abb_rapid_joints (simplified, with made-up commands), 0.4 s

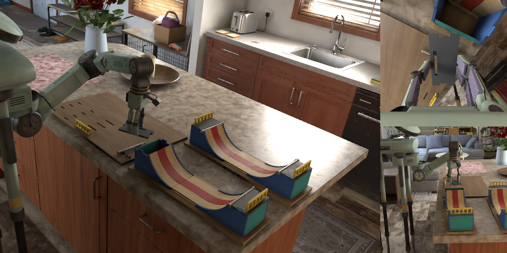R joints -5 118 72 96 58 105 -35, 513 -345 134, -1 3 -100, -90 -43 0, 58. Torso joints 609. Base. Camera -341 -1360 837, 67 58 -46, 69 -71 10
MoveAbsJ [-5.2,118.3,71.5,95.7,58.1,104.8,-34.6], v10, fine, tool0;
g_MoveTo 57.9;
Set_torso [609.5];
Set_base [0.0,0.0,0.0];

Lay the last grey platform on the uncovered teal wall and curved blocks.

MoveAbsJ [0.0,118.4,72.7,89.8,58.9,106.3,-52.5], v80, fine, tool0;
g_MoveTo 48.9;
